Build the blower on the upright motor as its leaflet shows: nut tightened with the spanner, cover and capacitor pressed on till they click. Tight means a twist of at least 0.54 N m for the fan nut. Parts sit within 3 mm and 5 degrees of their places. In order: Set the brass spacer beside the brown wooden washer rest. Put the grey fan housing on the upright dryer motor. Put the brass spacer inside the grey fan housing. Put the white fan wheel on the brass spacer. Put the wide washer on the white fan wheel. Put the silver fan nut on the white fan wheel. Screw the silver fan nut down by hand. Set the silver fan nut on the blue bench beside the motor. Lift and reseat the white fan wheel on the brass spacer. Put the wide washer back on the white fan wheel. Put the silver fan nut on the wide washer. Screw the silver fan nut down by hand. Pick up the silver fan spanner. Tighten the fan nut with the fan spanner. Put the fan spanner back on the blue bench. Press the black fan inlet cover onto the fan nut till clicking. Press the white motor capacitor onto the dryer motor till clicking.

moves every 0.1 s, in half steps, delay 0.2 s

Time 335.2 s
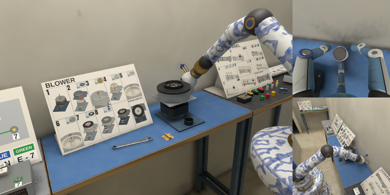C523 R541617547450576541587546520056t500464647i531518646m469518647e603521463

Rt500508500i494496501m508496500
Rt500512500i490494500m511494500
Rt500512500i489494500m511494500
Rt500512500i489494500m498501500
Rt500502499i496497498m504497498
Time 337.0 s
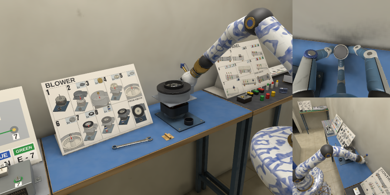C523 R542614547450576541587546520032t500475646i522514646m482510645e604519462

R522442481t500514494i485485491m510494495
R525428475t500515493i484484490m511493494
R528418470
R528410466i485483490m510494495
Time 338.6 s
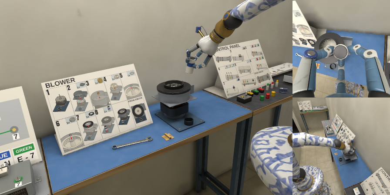C523 R552564494448574544586546523031t500474646i523512646m484510645e630487408

R499512407500500500500t501515494m505496498
R500512422
R503510436
R502508452
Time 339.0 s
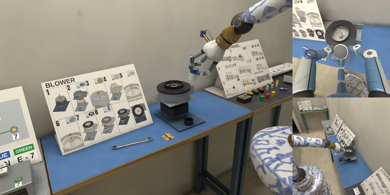C523 R552566476448573544585546524031t500474646i523512646m483510645e639487397

R501506465
R500504481t501516494m504496498
R502502494
hold
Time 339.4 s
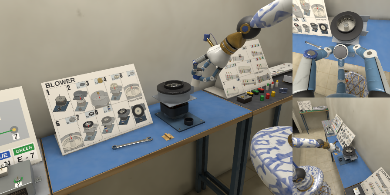C523 R552568467448573544585546524031t500474646i523512646m483510645e642488392

Rt501516493i484483489m503496498
hold
R500506500e502506501
R500518500e502520501
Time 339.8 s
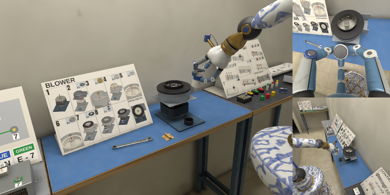C523 R552568466448573544585546524031t500474646i522512646m483509645e642488392

R500530500t501516493i485483490e502534501
R500542500e500540500
R500552500e496542502
R500550500e498542503
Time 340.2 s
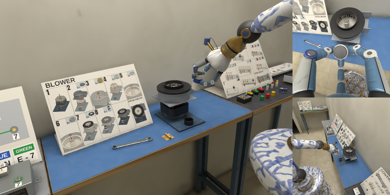C523 R552575466448573544585546524031t500474646i522512646m483509645e642494392

R500542500e500542500
R500542500e500542500
R500542500e500542500
R500540500e501542498
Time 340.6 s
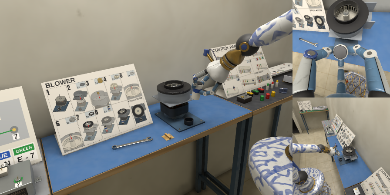C523 R552585467448573544585546524031t500474646i522512646m483509645e641503393

R501540498e501542498
R500542500e500542500
R500540500e500542500
R500538500e503542499
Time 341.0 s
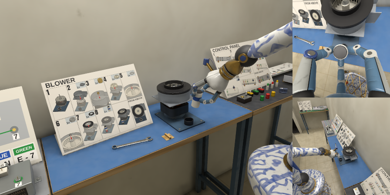C523 R552593466448573544585546524031t500474646i522512646m483509645e641512393

R500540500e501542498
R500538500e502542497
R500528500e506542494
R500512500e505526496
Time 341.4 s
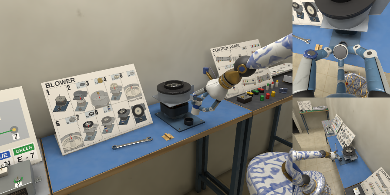C523 R552602466448573544585546524031t500474646i522512646m483509645e641521392

hold
R500500500
hold
hold
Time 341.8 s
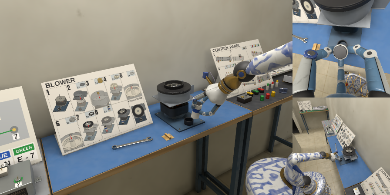C523 R552605466448573544585546524031t500474646i522512646m483509645e642525392

R499502502t501516493m503497499
R491508511503496499500
R482512522503494499500
R476512523
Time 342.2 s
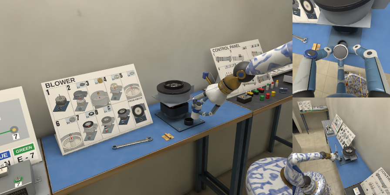C523 R551606467448573544585546525031t500474646i522512646m482509645e641524393

R478510519500498500500
R482506514
R488506511
R494506506
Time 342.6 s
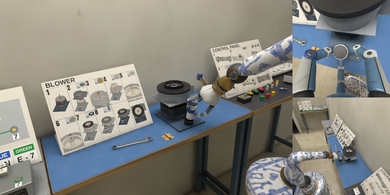C523 R546608472447573543585546527031t500474646i522512646m482509645e635524399

R496508502
R500506500
R500506500
R504504498
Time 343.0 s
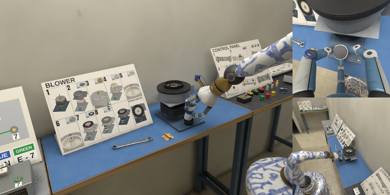C523 R545609472447573543585546527031t500474646i522512646m482509645e634524401

R505504496
hold
R503504499498500496500
R498504503492500490500
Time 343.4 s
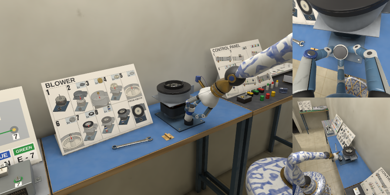C523 R546610472447573543585546527031t500474646i522512646m483509645e634524400

R493506507486500484500
R489506510486500484500
R489506510490500486500
R493508507494500491500
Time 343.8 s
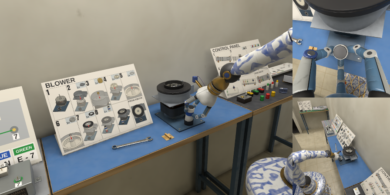C523 R545611473454581537589540524031t500474646i522512646m482509645e630524404

R497510505
Rt501517493i484483489m503497499
hold
hold
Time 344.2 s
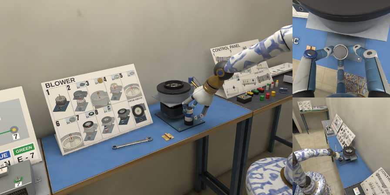C523 R544613473457584534590537523031t500474646i522512646m482509645e628524407

R499502502t501524488i479479485m509494496
R499506502t501525487i477479484m511494495
R499508502t501525487i477478483
R499510502t501522489
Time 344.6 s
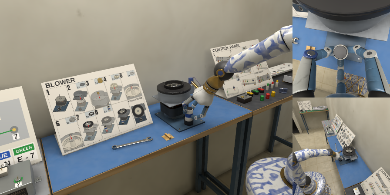C523 R544614473457584534590537523031t500475646i522512646m482509645e628524407

R499510502t501522490i479478485
R499512502
R498516503t501522489i479478484m510494496
R498518503
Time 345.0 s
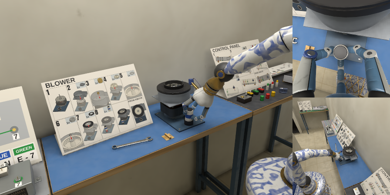C523 R544615473457584534590537523030t500475646i522512646m482509644e628524407

R498520503t500521491i475487486m521490488
R498522503
R498524503
R499500502
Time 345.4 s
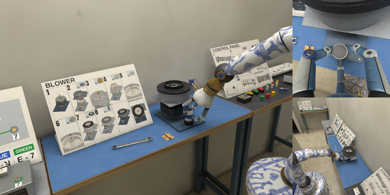C523 R545615473457583535590537523030t500473646i523510645m484507642e627524407

R498500503
hold
hold
hold
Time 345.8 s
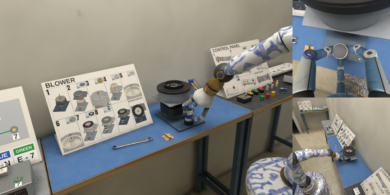C523 R544615473458584534590536523030t500473646i522511645m483508643e627524407

hold
R500500500500500500500
hold
Ri476485486
Rm521490487
R500500500500500500500
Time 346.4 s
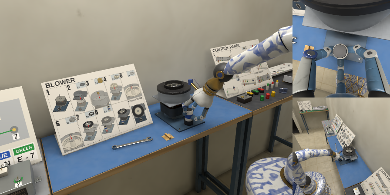C523 R544615473458584534591536523030t500474646i522511645m483508643e627524407

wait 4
Rt500511496i487492495m511495495
Rt500499500i499500500m501500500
Ri501500500m499500500
Rt500499500i501501500m498501500
Rt500499499i501501499m497502500
Rt500498499i502501499m497502500
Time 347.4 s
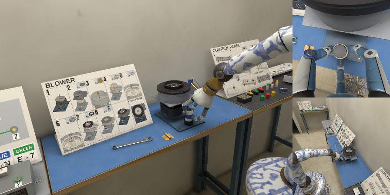C523 R544615473458584534591536523034t500471647i524513646m482508643e627524407

Rt500493500i506504500m491506502
Ri506504501m490507502
Rt500496500i504503501m491506502
Rt500499500m495504502
R503494499
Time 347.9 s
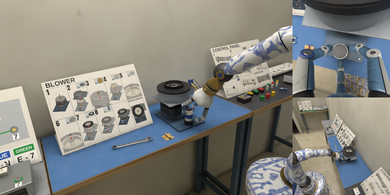C523 R544615473458584534591536523049t500465646i529516646m474514645e627524407

R507484497501502503500i500501501m498502501
R509470494m499501500
R514458490
R520450484502500501500t500497500i503502500m497502500
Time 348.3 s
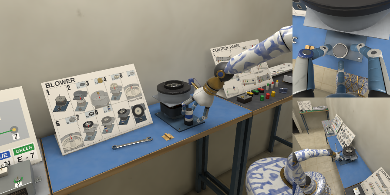C523 R545613472458584534590537522053t500465646i530517647m470517647e630524405

R525446478502500504500
R528448478502498504500
R527456479502498504500
R523466482
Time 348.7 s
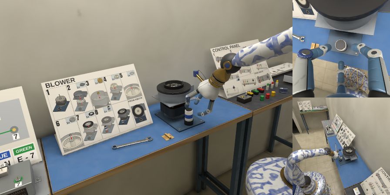C523 R551600468455582536589539523059t500462646i533519647m468519647e638524396

R518474483
R511484490500500500500
R505494496
hold
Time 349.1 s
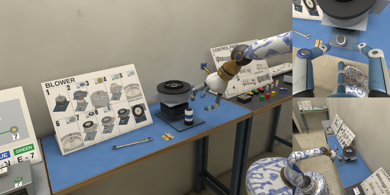C523 R555594465454581536589539524060t500462646i533519647m467519647e644525390

hold
hold
hold
hold
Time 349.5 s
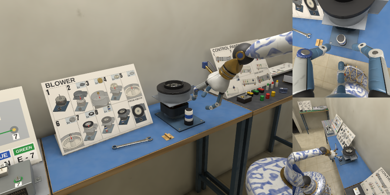C523 R555594465454581536589539524060t500462646i533519647m467519647e644525390

hold
hold
hold
hold
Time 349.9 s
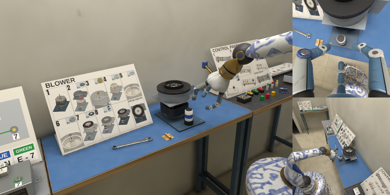C523 R555594465454581536589539524060t500462646i533519647m467519647e644525390

hold
hold
hold
hold
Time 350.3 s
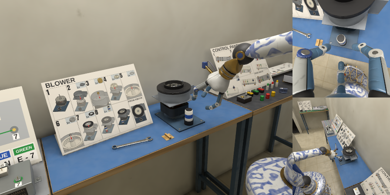C523 R555594465454581536589539524060t500462646i533519647m467519647e644525390

done
